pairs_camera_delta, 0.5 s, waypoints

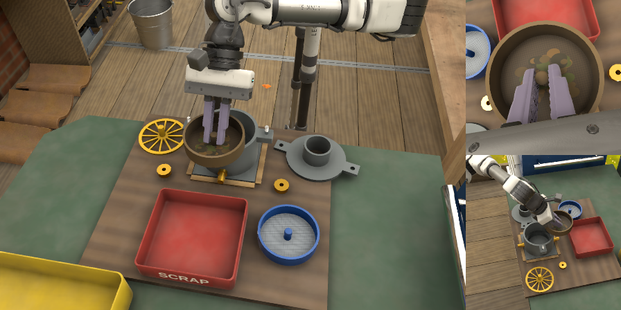R -33 -33 690, -11 96 26, -97 -16 16, 13. Camera 665, -3 -64 -77

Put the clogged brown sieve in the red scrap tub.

position x=-33 y=+125 z=-42 rotation rx=-0.3 ry=+0.8 rz=+0.6 grip=-5
